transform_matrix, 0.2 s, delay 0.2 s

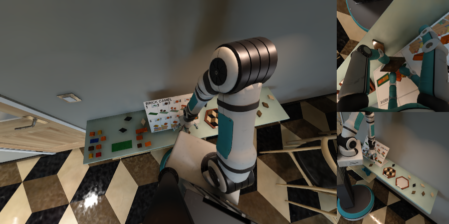R 292 201 105, 0 0 -100, 87 49 0, 32, tips 0 -26 133, 89 -29 145, 14 19 133, -14 19 132, -90 -29 145. Base. Camera -3 213 937, 38 16 -91, 40 -92 0
matrix: -0.489 0.872 -0.003 0.292 0.872 0.489 0.005 0.201 0.006 0.000 -1.000 0.105; gripper: 0.032; thumb: 0.000 -0.026 0.133; index: 0.089 -0.029 0.145; middle: 0.014 0.019 0.133; ring: -0.014 0.019 0.132; little: -0.090 -0.029 0.145
base: 0.000 0.000 0.000

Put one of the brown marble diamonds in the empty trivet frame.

matrix: -0.488 0.873 0.001 0.372 0.873 0.488 -0.001 0.116 -0.001 0.000 -1.000 0.123; gripper: 0.018; thumb: 0.000 -0.013 0.124; middle: 0.007 0.010 0.125; ring: -0.007 0.010 0.126; little: -0.089 -0.029 0.145
